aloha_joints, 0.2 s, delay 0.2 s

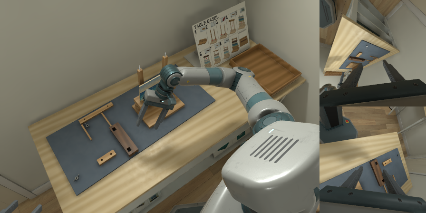R joints 43 50 -43 123 -99 82 103, 512 -167 178, 9 50 -86, 67 61 43, 75. L joints 74 79 -86 105 -55 41 -55, 596 356 236, 38 -68 -62, 87 50 -1, 77. Torso joints 775. Base. Camera 144 192 1061, 36 -44 -82, -78 -63 -1
[1.299, 1.372, -1.501, 1.835, -0.957, 0.719, -0.964, 0.60, 0.758, 0.865, -0.757, 2.153, -1.736, 1.435, 1.790, 0.59, 0.775, 0.000, 0.000, 0.000]

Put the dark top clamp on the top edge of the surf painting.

[1.299, 1.373, -1.501, 1.838, -0.957, 0.718, -0.964, 0.60, 1.012, 0.520, -1.051, 1.933, -1.928, 1.722, 1.658, 0.59, 0.775, 0.000, 0.000, 0.001]
